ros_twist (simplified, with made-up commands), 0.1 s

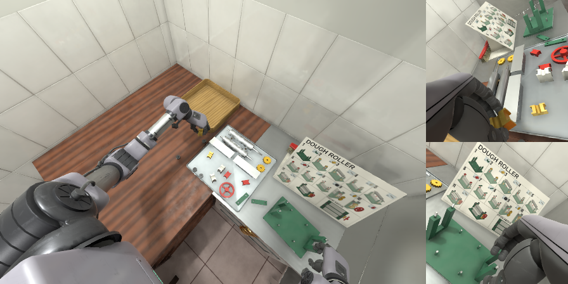R 391 -290 216, 0 0 -100, 100 0 0, 31, tips 15 24 124, 23 70 125, 5 70 125, -13 70 122, -33 71 110. L 489 402 172, 0 0 -100, -61 79 0, 18, tips 15 -32 124, 22 -64 125, 5 -65 125, -12 -57 121, -31 -59 109. Base. Head 43 63. Camera 206 43 939, 33 31 -89, 68 -73 0

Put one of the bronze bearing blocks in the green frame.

right_twist: {linear: {x: 0.000, y: 0.000, z: 0.000}, angular: {x: 0.00, y: 0.00, z: 0.00}}
right_gripper: {position: 0.032}
right_thumb: {thumb_x: 0.000, thumb_y: 0.000, thumb_z: 0.000}
right_index: {index_x: 0.000, index_y: 0.000, index_z: 0.000}
right_middle: {middle_x: 0.000, middle_y: 0.000, middle_z: 0.000}
right_ring: {ring_x: 0.000, ring_y: 0.000, ring_z: 0.000}
right_little: {little_x: 0.000, little_y: 0.000, little_z: 0.000}
left_twist: {linear: {x: 0.000, y: 0.000, z: 0.000}, angular: {x: 0.00, y: 0.00, z: 0.00}}
left_gripper: {position: 0.003}
left_thumb: {thumb_x: 0.000, thumb_y: 0.000, thumb_z: 0.000}
left_index: {index_x: 0.000, index_y: 0.000, index_z: 0.000}
left_middle: {middle_x: 0.000, middle_y: 0.000, middle_z: 0.000}
left_ring: {ring_x: 0.000, ring_y: 0.000, ring_z: 0.000}
left_little: {little_x: 0.000, little_y: 0.000, little_z: 0.000}
cmd_vel: {linear: {x: -0.049, y: -0.065}, angular: {z: -0.34}}
head: {pan: 0.00, tilt: 0.00}
